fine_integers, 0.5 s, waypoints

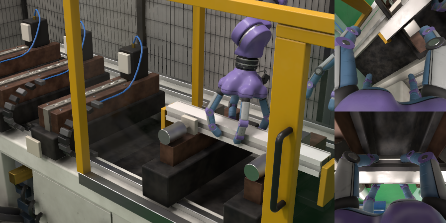R 785 -14 248, 20 -1 -98, 74 66 15, 83, tips 0 -56 178, 53 -2 178, -2 46 178, -47 1 178. L 709 260 383, 31 -2 -95, 0 -100 2, 195, tips 0 110 179, 110 0 179, 0 -110 179, -110 0 179. Camera 1970 690 933, -71 -57 -41, -62 78 -1
78464,-1441,24760,12148,26886,1166,8262,0,-5586,17820,5332,-202,17795,-202,4636,17793,-4676,118,17778,70903,25980,38259,30866,5,4886,19540,0,10978,17882,10985,1,17878,-2,-10986,17877,-10986,3,17877

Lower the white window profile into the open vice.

78448,-1420,24756,12133,26877,1175,11399,0,-6766,17827,6667,-28,17815,-32,6651,17920,-6719,-12,17899,70894,25978,38266,30866,6,4888,19540,0,10979,17881,10987,1,17877,-2,-10987,17877,-10987,3,17877
